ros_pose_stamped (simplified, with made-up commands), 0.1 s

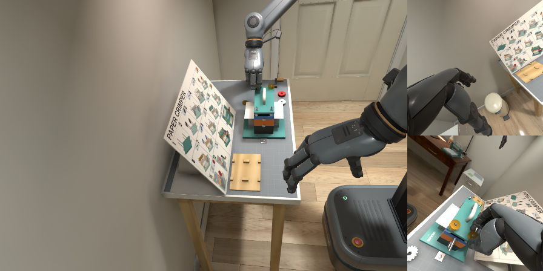R 581 -173 944, 0 4 -100, 12 99 4, 16, tips 16 29 124, 25 62 124, 6 61 125, -13 41 58. L 478 426 1159, 0 0 -100, -100 -1 0, 96, tips 17 13 122, 29 -106 123, 6 -107 125, -18 -107 121. Base. Camera 604 778 1609, 17 -70 -69, -99 -10 -14
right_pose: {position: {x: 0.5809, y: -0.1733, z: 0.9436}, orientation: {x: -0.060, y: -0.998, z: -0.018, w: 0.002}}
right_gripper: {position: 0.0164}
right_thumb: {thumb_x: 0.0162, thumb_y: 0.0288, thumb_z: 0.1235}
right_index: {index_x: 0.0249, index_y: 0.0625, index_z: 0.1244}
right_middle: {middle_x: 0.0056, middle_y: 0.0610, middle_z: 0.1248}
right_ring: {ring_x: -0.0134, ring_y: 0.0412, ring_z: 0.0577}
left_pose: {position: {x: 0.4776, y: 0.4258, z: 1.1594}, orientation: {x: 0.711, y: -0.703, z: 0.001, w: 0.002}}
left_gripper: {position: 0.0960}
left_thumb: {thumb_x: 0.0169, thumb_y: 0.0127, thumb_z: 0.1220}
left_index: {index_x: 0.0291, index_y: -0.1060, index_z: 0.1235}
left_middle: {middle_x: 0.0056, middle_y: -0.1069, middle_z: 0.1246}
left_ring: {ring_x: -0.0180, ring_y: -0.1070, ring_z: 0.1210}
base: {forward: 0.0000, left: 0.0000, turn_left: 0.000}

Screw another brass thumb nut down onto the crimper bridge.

right_pose: {position: {x: 0.5803, y: -0.1703, z: 0.9434}, orientation: {x: -0.286, y: -0.958, z: -0.001, w: 0.002}}
right_gripper: {position: 0.0018}
right_thumb: {thumb_x: 0.0178, thumb_y: 0.0409, thumb_z: 0.1205}
right_index: {index_x: 0.0245, index_y: 0.0565, index_z: 0.1226}
right_middle: {middle_x: 0.0056, middle_y: 0.0530, middle_z: 0.1216}
right_ring: {ring_x: -0.0133, ring_y: 0.0413, ring_z: 0.0575}
left_pose: {position: {x: 0.4783, y: 0.4268, z: 1.1587}, orientation: {x: 0.711, y: -0.703, z: 0.001, w: 0.002}}
